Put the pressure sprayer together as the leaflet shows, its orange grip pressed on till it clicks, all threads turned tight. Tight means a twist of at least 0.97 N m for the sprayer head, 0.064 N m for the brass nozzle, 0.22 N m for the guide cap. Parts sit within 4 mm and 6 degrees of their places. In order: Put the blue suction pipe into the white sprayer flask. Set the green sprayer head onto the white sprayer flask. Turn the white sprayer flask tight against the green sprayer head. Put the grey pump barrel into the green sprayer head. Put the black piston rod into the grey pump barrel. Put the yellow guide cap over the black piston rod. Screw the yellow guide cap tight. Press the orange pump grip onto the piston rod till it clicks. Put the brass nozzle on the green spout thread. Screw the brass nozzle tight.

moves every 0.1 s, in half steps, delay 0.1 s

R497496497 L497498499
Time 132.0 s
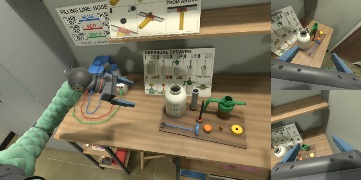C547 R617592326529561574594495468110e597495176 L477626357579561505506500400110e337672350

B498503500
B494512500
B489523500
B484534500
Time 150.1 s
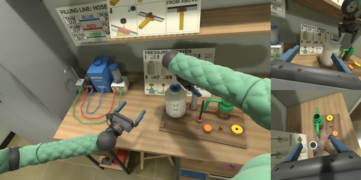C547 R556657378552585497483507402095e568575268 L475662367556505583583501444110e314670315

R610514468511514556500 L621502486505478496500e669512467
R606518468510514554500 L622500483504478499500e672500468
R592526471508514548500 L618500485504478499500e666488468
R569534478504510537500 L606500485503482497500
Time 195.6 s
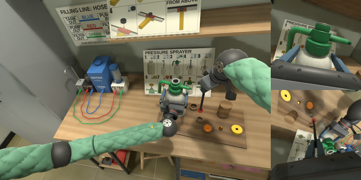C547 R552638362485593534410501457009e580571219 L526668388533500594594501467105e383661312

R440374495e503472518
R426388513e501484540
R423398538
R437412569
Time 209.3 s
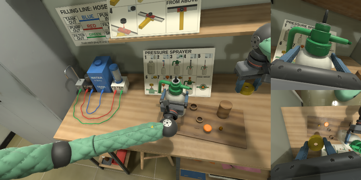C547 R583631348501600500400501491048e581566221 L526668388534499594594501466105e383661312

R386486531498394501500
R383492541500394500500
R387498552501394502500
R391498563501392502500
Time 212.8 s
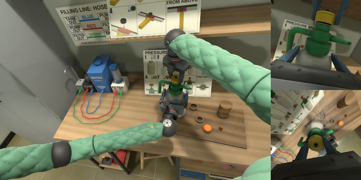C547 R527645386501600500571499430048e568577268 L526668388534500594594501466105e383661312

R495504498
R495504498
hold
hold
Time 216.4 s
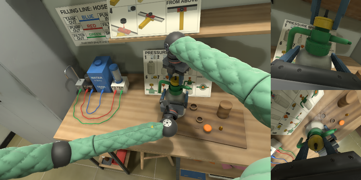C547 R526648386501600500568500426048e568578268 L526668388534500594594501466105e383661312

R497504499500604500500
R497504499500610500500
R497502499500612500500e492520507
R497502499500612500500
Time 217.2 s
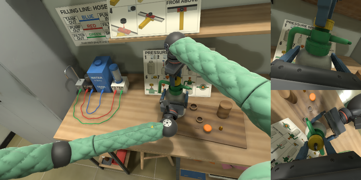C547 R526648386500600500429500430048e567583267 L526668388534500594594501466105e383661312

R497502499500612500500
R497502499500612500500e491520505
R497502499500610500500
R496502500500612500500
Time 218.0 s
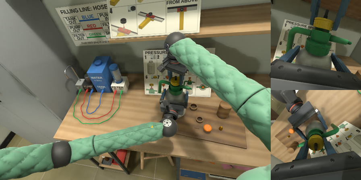C547 R526648386500600500431500573048e565590266 L526668388534500594594501466105e383661312

R497502499500612500500
R497502499502612499500e490522506
R497502499502612499500
R497500499502608499500
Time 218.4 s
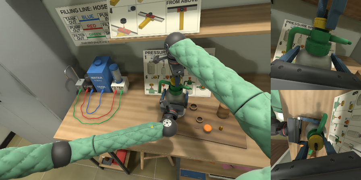C547 R526648386501600500504500600048e564593266 L526668388534499594594501466105e383661312

R497500499502590499500
R497500499502566499512e491514505
R497500499502536499500
R497500499502514499500
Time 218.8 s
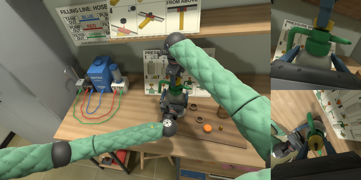C547 R526648386500600500557500582049e563597265 L526668388534499594594501466105e383661312

hold
R496496500500494500500
R496496500500456500500
R496496500500416500500
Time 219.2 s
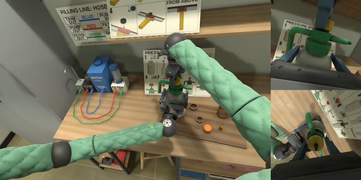C547 R526649386500600500556500583060e563597265 L526668388534500594594501466105e383661312

R497496497500394500500e504482509
R497496497500390500500
R499496498500388500500
R497496499500390500500e500486511
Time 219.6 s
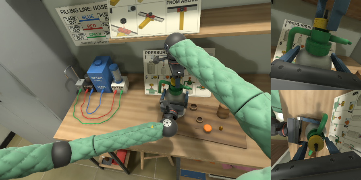C547 R526649386500600500483500599060e564593265 L526668388534500594594501466105e383662312

R497496499500392500500
R497496499500390500500e501482513
R497498499500390500500
R497494499502392499500
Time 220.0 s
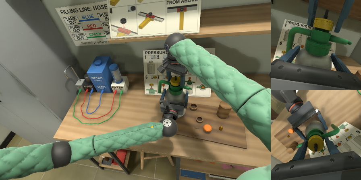C547 R526649386500600500418500558060e565590266 L526668388534500594594501466105e383661312

R497496497500390500500
R497498497499392498500e499486513
R496496500500388500500
R496494501500390500500
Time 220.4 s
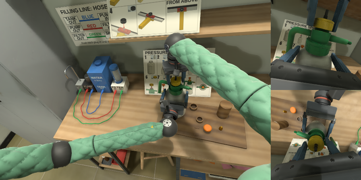C547 R526649386501600500402500482060e566586266 L526668388534500594594501466105e383662312

R497496499500390500500e498488511
R497496499500390500500
R497496499500392500500
R497498497500390500500
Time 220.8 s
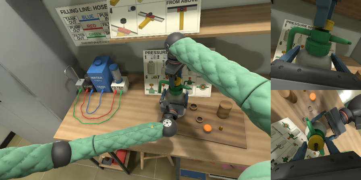C547 R526649386500600500444500417060e567583267 L526668388534500594594501466105e383661312

R497496499502390499500e498488511
R497496499502390499500
R497496499499390498500
R497498497499394498500
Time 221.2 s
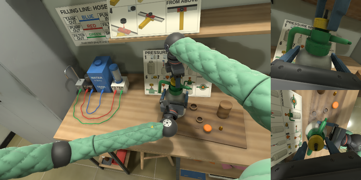C547 R526649386501600500520500402060e568580267 L526668388534500594594501466105e383661312

R497496499500414500500e497494510
R497496499500436500500
R497494499500466500500
hold
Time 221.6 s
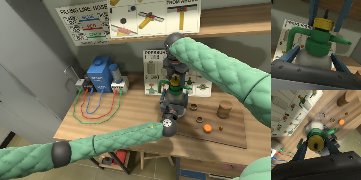C547 R526649386501600500570499429060e568578268 L526668388534500594594501466105e383661312

hold
R497498499500500500479
hold
hold
hold
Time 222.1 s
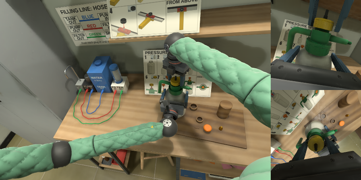C547 R526649386501600500571499430052e568578268 L526668388534500594594501466105e383661312

R495496498502508499500
R495496498502544499500
R497496499500584500500
R497496499500606500500e493514509
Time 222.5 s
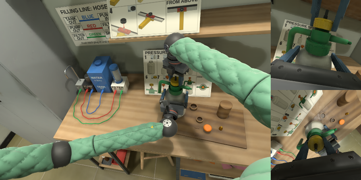C547 R526649386501600500562499422048e568578267 L526668388534499594594501466105e383661312

R497496499500610500500
R496496500500610500500
R496496500500608500500
R496496500502608499500e492516507
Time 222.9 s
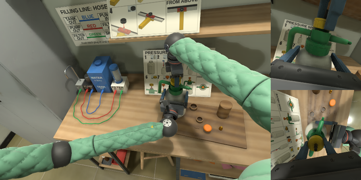C547 R526649386501600499488499401048e567581267 L526668388534500594594501466105e383662312

R497496499502608499500
R497496499500610500500
R497496499500610500500e492518507
R496496500502610499500
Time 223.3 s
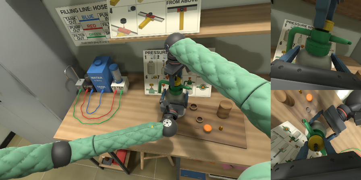C547 R526649386500600499422500438048e567584267 L526668388534500594594501466105e383661312

R497496499500610500500
R497496499500608500500e491520505
R497496499500610500500
R497496499500608500500
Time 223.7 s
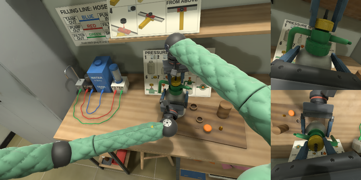C547 R526649386500600500401500513048e566587266 L526668388534500594594501466105e383661312

R497496499500612500500e490520508
R497496499500612500500
R497496499500612500500
R497496499500612500500
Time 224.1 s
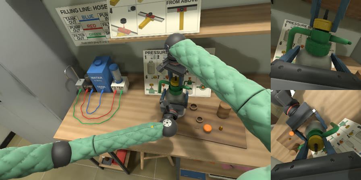C547 R526649386500600500439500579048e565591265 L526668388534500594594501466105e383661312

R497496499500612500500e490520506
R497496499500608500500
R497496499500608500500
R497496497500586500500
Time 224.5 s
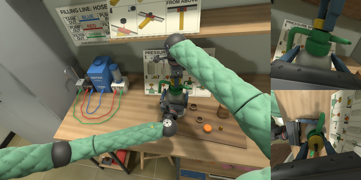C547 R526649386500600500515500599048e564595265 L526668388534500594594501466105e383661312

R497496499500562500500e492512507
R497496499500534500500
hold
hold
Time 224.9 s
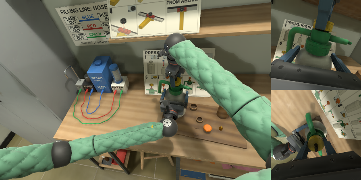C547 R526649386501600500559499581048e563597265 L526668388534500594594501466105e383661312

hold
R497496497500500500512
hold
hold
hold
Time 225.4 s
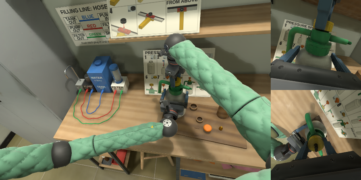C547 R526649386501600500560499580057e563597265 L526668388534500594594501466105e383661312

hold
hold
R497496499500476500500
R497496499500434500500
R497496499500402500500
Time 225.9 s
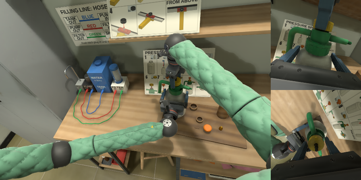C547 R526649386500600500549500587060e563597265 L526668388534500594594501466105e383661312

R497496499500392500500e502480512
R497496499500392500500
R497494499502392499500
R497498499500390500500e500486511
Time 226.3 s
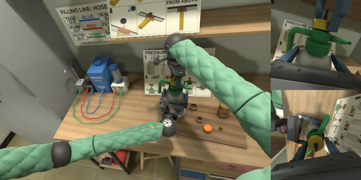C547 R526649386500600500474500597060e565593265 L526668388534500594594501466105e383661312

R497496499500390500500
R497496499500392500500
R497498497499392498500e499486513
R497496499499390498500
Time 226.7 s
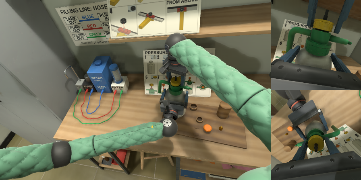C547 R526650386500600500413500549060e566589266 L526668388534500594594501466105e383661312

R496494500500390500500
R496496500500390500500
R497496499500388500500e499486513
R497496499500390500500
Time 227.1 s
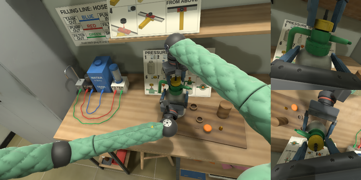C547 R526649386500600500404500472060e566586266 L526668388534500594594501466105e383661312

R497496499500392500500
R497496499500390500500
R497496499500392500500e498488511
R497496497500392500500
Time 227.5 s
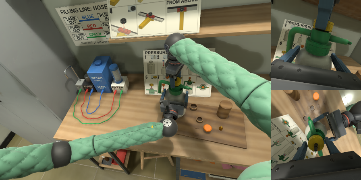C547 R526649386500600500452500412060e567583267 L526668388534500594594501466105e383661312

R497496497500390500500
R497496499502390499500e498492511
R497498499502390499500
R497496499499404498500
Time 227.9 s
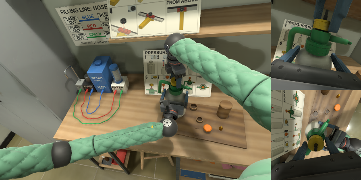C547 R526649386500600500530500405060e568580267 L526668388534500594594501466105e383661312

R495496498499426498500
R496496500500450500500
hold
hold
